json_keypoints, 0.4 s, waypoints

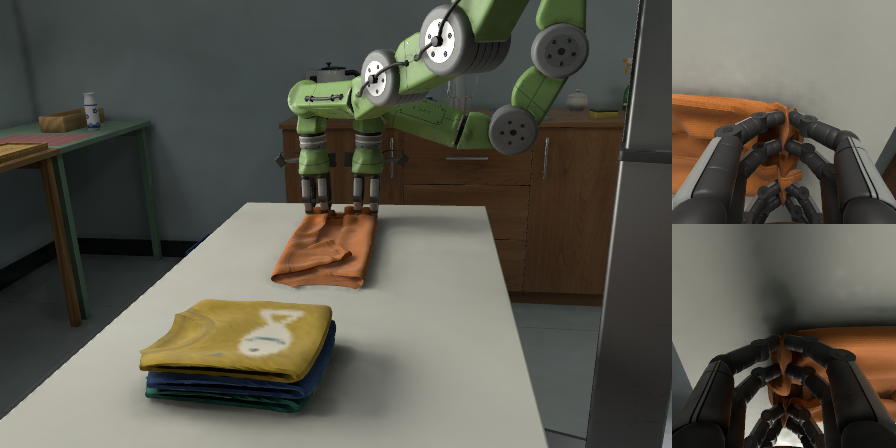R 451 -122 28, 4 2 -100, -33 94 0, 1, tips 19 -10 144, 18 7 143, -18 7 143, -18 -10 143. L 556 -85 27, -4 -2 -100, 33 -94 0, 0, tips 19 10 144, 18 -6 143, -18 -7 143, -18 8 144. Base. Camera -68 1048 413, 43 -85 -31, -89 -45 -3
{"right": {"points": [446.2, -123.4, 147.6, 454.6, -131.4, 27.7, 447.7, -111.7, 27.7], "thumb": [18.8, -9.7, 144.0], "index": [18.4, 7.2, 142.5], "middle": [-18.4, 7.2, 142.8], "ring": [-18.4, -9.9, 143.4]}, "left": {"points": [560.7, -82.6, 146.9, 559.1, -94.0, 27.0, 552.4, -75.0, 27.0], "thumb": [18.5, 10.5, 144.4], "index": [18.4, -5.7, 142.6], "middle": [-18.4, -7.5, 143.4], "ring": [-18.4, 8.0, 143.5]}, "base": [0.0, 0.0, 0.000]}

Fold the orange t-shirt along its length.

{"right": {"points": [441.0, -109.2, 172.8, 449.1, -116.7, 52.9, 442.5, -97.8, 53.0], "thumb": [18.7, 12.0, 131.8], "index": [18.4, -21.8, 124.5], "middle": [-18.4, -21.9, 124.6], "ring": [-18.4, 20.9, 124.4]}, "left": {"points": [555.8, -68.2, 172.2, 553.6, -79.8, 52.4, 546.9, -61.0, 52.4], "thumb": [18.5, -12.4, 132.2], "index": [18.4, 23.1, 124.8], "middle": [-18.4, 22.8, 124.1], "ring": [-18.4, -22.7, 124.3]}, "base": [0.0, -0.1, 0.000]}
